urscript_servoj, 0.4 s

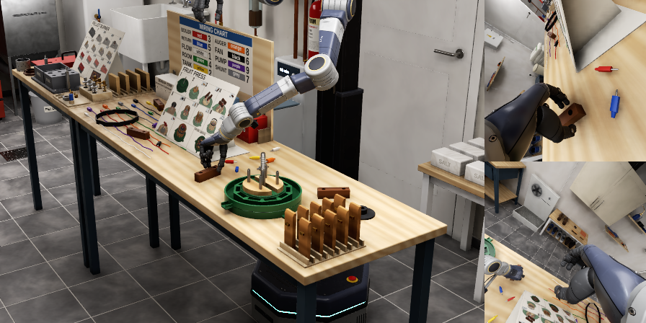R joints 10 109 -71 86 71 -101 73, 492 26 535, 0 0 -100, 100 0 0, 41, tips 15 19 124, 24 75 125, 6 75 125, -10 40 66, -21 39 60. L joints 35 54 -103 52 106 -33 -82, 549 122 36, 19 5 -98, -23 97 0, 42, tips 15 -18 124, 23 -75 125, 6 -76 125, -10 -40 66, -21 -39 60. Torso joints 791. Base. Camera 1703 2141 979, -50 -79 -37, -84 54 -1
servoj([0.1675, 1.9040, -1.2455, 1.5063, 1.2465, -1.7611, 1.2747]) # right
rq_move(145) # right
set_thumb([0.015, 0.019, 0.124]) # right
set_index([0.024, 0.075, 0.125]) # right
set_middle([0.006, 0.075, 0.125]) # right
set_ring([-0.010, 0.040, 0.066]) # right
set_little([-0.021, 0.039, 0.060]) # right
servoj([0.6042, 0.9402, -1.7929, 0.9053, 1.8422, -0.5713, -1.4259]) # left
rq_move(144) # left
set_thumb([0.015, -0.018, 0.124]) # left
set_index([0.023, -0.075, 0.125]) # left
set_middle([0.006, -0.076, 0.125]) # left
set_ring([-0.010, -0.040, 0.066]) # left
set_little([-0.021, -0.039, 0.060]) # left
set_torso([0.791])
set_base([0.000, 0.000, 0.0000])

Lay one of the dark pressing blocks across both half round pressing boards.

rq_move(144) # right
set_thumb([0.015, 0.018, 0.124]) # right
set_middle([0.006, 0.076, 0.125]) # right
set_ring([-0.010, 0.041, 0.066]) # right
servoj([0.5901, 0.9143, -1.7716, 0.8683, 1.8481, -0.5709, -1.4648]) # left
rq_move(147) # left
set_thumb([0.015, -0.020, 0.124]) # left
set_index([0.023, -0.074, 0.125]) # left
set_middle([0.006, -0.075, 0.125]) # left
set_ring([-0.010, -0.040, 0.067]) # left
set_base([0.000, 0.000, -0.0002])
